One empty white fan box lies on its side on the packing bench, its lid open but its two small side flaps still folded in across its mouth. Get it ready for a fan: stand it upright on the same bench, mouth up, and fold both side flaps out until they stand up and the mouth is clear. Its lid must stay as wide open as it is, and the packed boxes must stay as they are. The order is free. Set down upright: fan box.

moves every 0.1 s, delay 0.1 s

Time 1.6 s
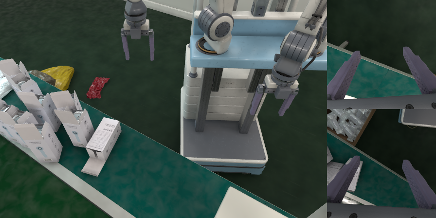C548 R476637436500600500600500495080e534534457 L582651379500600500600500495080e616542426

hold
R497503494
R493507486501501500500
R485514473503502499500
R478521460505504499500
R473526451506505499500
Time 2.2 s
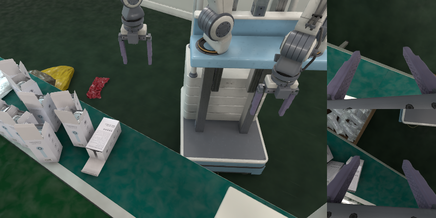C548 R472641429501600503600499493080e527536453 L582651379500600500600500495080e616542426

R472529446507507499500
R471529445507507499500
R471529445508508499500
R471529445508508499500
R471529445508508499500
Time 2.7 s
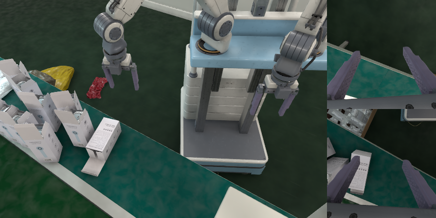C548 R461653407504599514598499483080e508549433 L582651379500600500600500495080e616542426

R471530446508507499500
R470530446508507499500
R469532447506506500500
R468534449504505500500
R468537457502503500500
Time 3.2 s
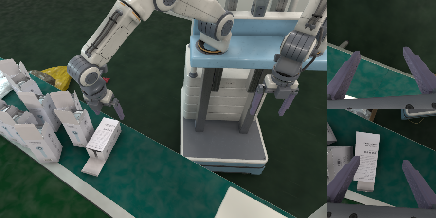C548 R448665385507597524596500473080e494574414 L582651379500600500600500495080e616542426

R468540466501501500500
R472538479
R477533490
R485522498
R491512500
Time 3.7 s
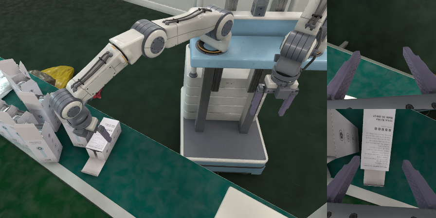C548 R438680376508596525596499472080e486601408 L582651379500600500600500495080e616542426

hold
hold
hold
R500501500
R499505500499500501500
R499511500498501501500
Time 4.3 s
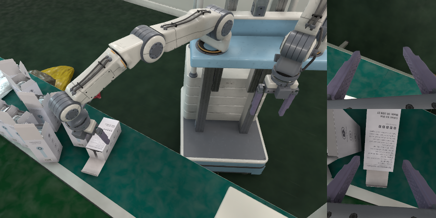C548 R437681376507597525596500472080e486603408 L582651379500600500600500495080e616542426

R499519500
R499526501497501501500
R500531502
R500531503
R501529503
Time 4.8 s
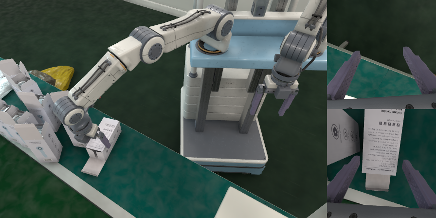C548 R437690376506597522596500471080e485605408 L582651379500600500600500495080e616542426

R501526503
R501520503
R501515502
R500509501
hold
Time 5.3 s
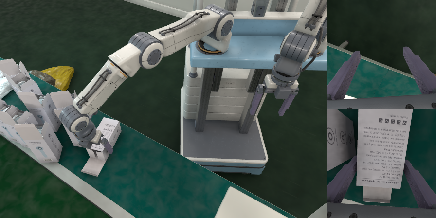C548 R437700378506597521596500471080e484609408 L582651379500600500600500495080e616542426

hold
hold
hold
R500500500500500500497
hold
R500500500500500500497
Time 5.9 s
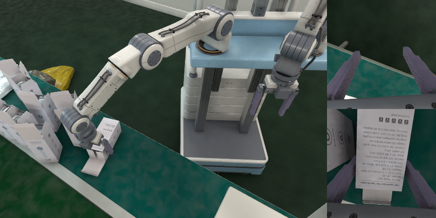C548 R437700378506597521596500471077e484610408 L582651379500600500600500495080e616542426

hold
R501500500500500500497
hold
R501500500500500500497
hold
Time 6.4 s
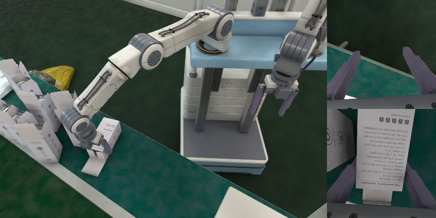C548 R437700378506597521596500471068e484610408 L582651379500600500600500495080e616542426

R500500500500500499497
R500500500
hold
hold
R500500500
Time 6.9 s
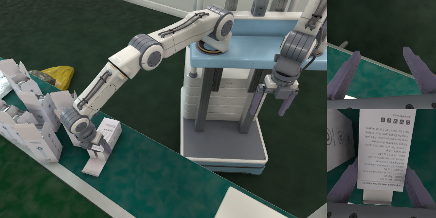C548 R437700378507597521596499471067e484610408 L582651379500600500600500495080e616542426

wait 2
R509494497501498500500 L496499500
R518488493502495500500 L491498500500500501500
R532483488502490502500 L485496499500499502500
R541482485502485504500 L480495499
R545486484500481507500 L477495498500498503500
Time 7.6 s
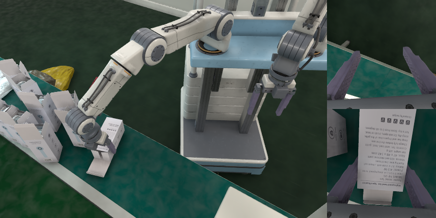C548 R445696374503597524598502480067e489599405 L578650379498600500600502496080e615543426

R545489484498479509500 L475495498500498503500
R542491486495479509500 L474495498500498504500
R540489488492480509500 L474495498500498504500
R536488489490481508500 L474495498500498504500
R534486490488481508500 L474495498500498504500
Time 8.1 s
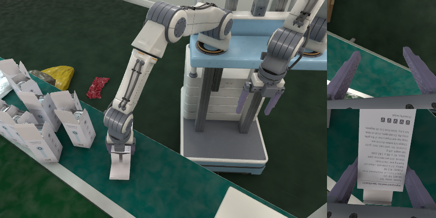C548 R462691369484598515599515508067e503578402 L567648378494600500600506498080e612544425

R532485491486482507500 L474495498500498505500
R531483491484483505500 L474495498499498505500
R529482492482484503500 L474496499499498505500
R528482493481485502500 L473496498499498505500
R526482494480486501500 L473496498500497506500
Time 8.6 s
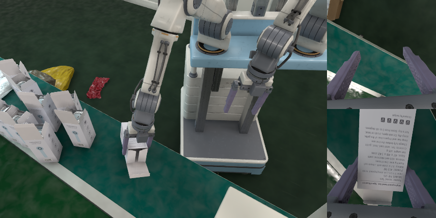C548 R474685365476596487593526527067e512563408 L556646377487599499599513501080e608546424

R525481495479488500500 L473496498500497506500
R523481495478490498500 L474496498500497506500
R522481496478491496500 L474497498500498505500
R522483496478492495500 L474497497500498505500
R521484497478493493500 L473497498500498505500
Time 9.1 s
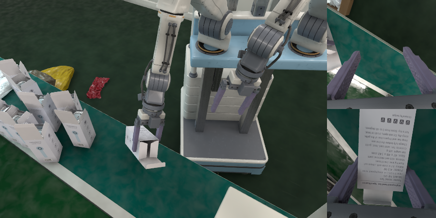C548 R484677363483588456589533531067e513555417 L545644376480598498598520505080e605548423

R518485498477495492500 L473497498499497506500
R516485498477496490500 L473497498499497506500
R514487499478498489500 L474497498500497506500
R512488499479498488500 L474497498500498505500
R511491500479499488500 L474498498500498505500
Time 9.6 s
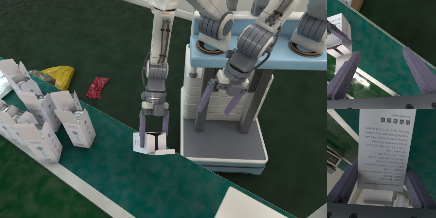C548 R490672363496572430592530526067e507555422 L535643375473596497596527508080e601551422

R509493501479500487500 L473497498500498505500
R508495501480500486500 L473498498500498505500
R506497501480501485500 L474498498500498504500
R505499502481501485500 L474498498500498504500
R504500503481501484500 L474499498500498504500
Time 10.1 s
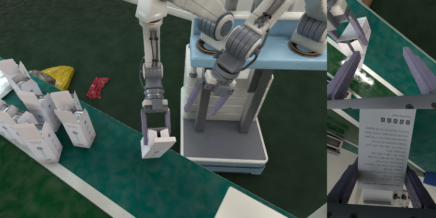C548 R493670363508549413597517519067e494566423 L524642374467594496594533511080e597555421

R502502503482502485500 L475499498
R501503504483502486500 L477500498499498503500
R501504503486502488500 L480499498
R500503503488501491500 L484500499500499502500
hold
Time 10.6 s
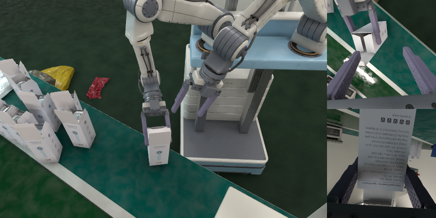C548 R494671364513526404599502514067e483581423 L515642374464593495592537513080e592559420

R500501501496500497500 L495500500
hold
hold
hold
hold
L493505499
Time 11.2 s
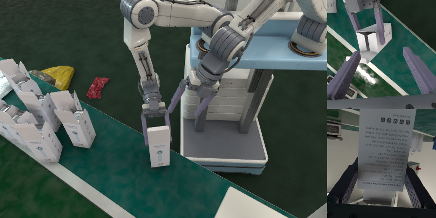C548 R494671364514522404599500514067e481584424 L513642374463593495592537513080e591560419

L485512497
L475525496
L471535495
R500500500 L475542495
L482544496
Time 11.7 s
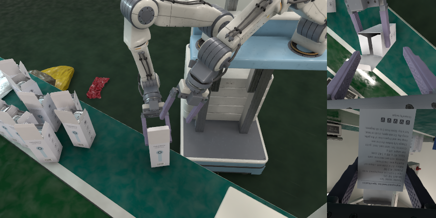C548 R494671364514523404599500514067e481583424 L505652372463593495592537513080e584570416

L490538497
L495530498
L499519499
hold
hold
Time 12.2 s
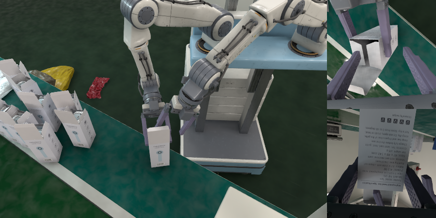C548 R494671364514523404599500514067e481584424 L502664371463593495592537513080e580577414

hold
hold
L500503499
L501506499
L501509499
L503510500
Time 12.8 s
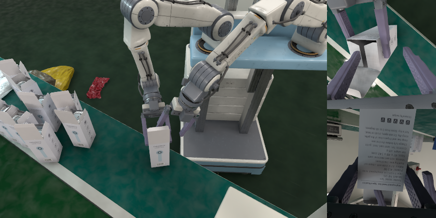C548 R494671364514523404599500514067e481584424 L502666371463593495592537513080e580577414

L504508500
L505505501
hold
L503499501
L502497501
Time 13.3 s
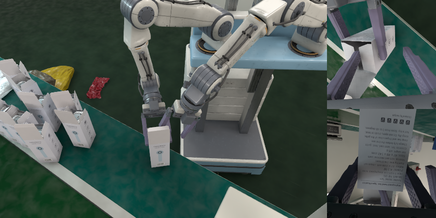C548 R494671365514523404599500514067e481584424 L503668371463593495592537513080e581577413

L503494500
L504491501
L505489501
L508488501
L511488502
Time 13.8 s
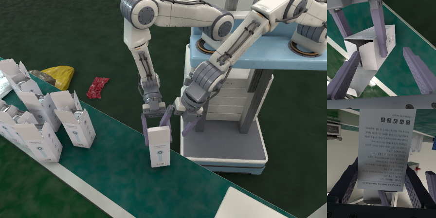C548 R494671365514523404599500515067e481584424 L505664371463593495592538513080e582574414

L515490502
L517494503
L514498502
L509499501
L504499500
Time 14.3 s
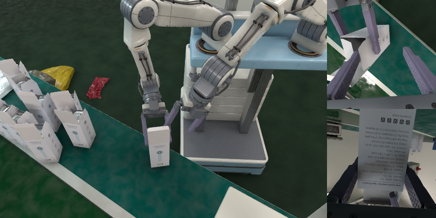C548 R494671364514523404599500514067e481584424 L510661372463593495592537513080e585569415

hold
hold
hold
L496504500
L491510499
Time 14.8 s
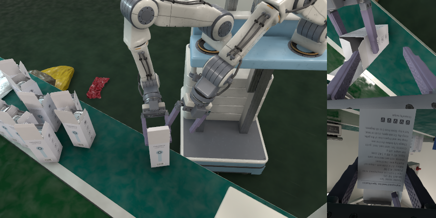C548 R494671364514523404599500514067e481584424 L510661372463593495592537513080e585569415

L486516499
L483518498
L484518498
L487515498
L490510499
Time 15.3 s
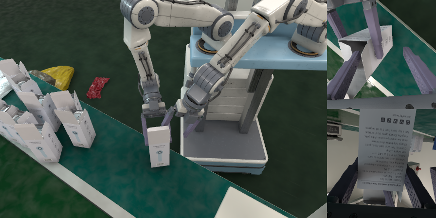C548 R494671364514523404599500514067e481584424 L504668371463593495592537513080e581577413

L493504499
L494498499
L496493500
L495489500500500499500
L494485499500500498500
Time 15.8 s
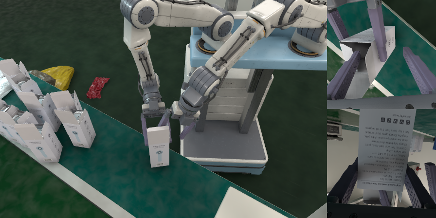C548 R494671364514523404599500514067e481584424 L502668371464593495592537513079e580579413

L491485499500500496500
L489485498500500495500
L488488499500500494500
L489490499501500494500
L492493499501500495500
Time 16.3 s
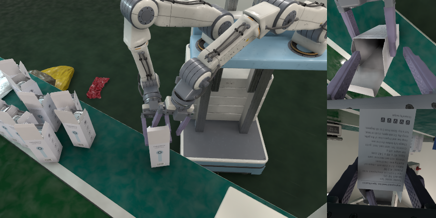C548 R494671364514523404599500514067e481584424 L498662370470595496594530513080e576585413

L495495499
hold
hold
hold
hold
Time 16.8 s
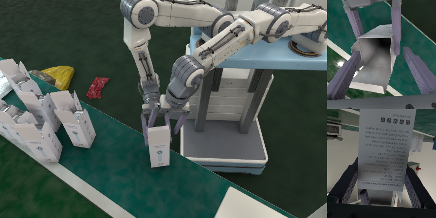C548 R494671364514523404599500514067e481584424 L497661370472596496595528513080e574589413

R496500499 L503491500
R491500498 L506481501
R481500495 L510470501
R472500493 L514465502
R465500491 L517463502
R462500491 L519462502
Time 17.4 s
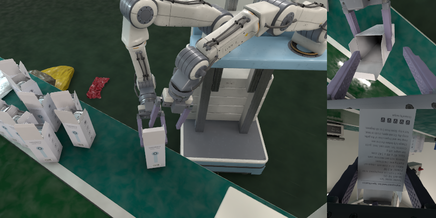C548 R487671363514522404599500514067e480584425 L500652370472596496595528513080e578580414

R463502492 L518466502500500499500
R468505493 L516470502
R478508495 L513477502
R487511497 L511482502
R494510499
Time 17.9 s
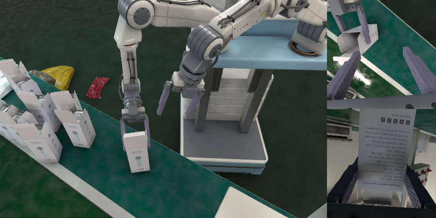C548 R475673360514522404599500515067e478587427 L506639371473596496595528513080e583570417

R497508499
hold
hold
hold
R501501500
R501502500
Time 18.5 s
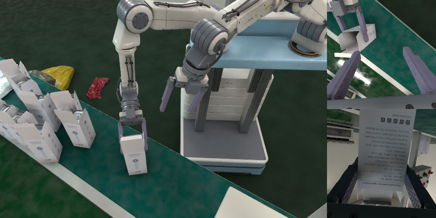C548 R473676359514523404599500514067e477589427 L508637371473596496595527513080e584569417

hold
hold
R500501500500500500513
hold
hold
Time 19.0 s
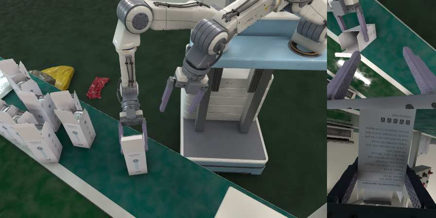C548 R474676359514523404599500514080e477590427 L508637371473596496595527513080e584569417

L500499500
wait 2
R500500501
R500499503
R499498509
R497493524
R494489541
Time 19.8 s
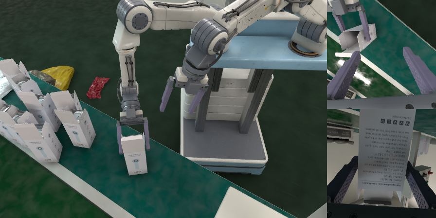C548 R473676361514522404599500514080e476589429 L508637371473596496595527513080e584569417

R493484553
R492481557
R494481554
R494481549
R495483540
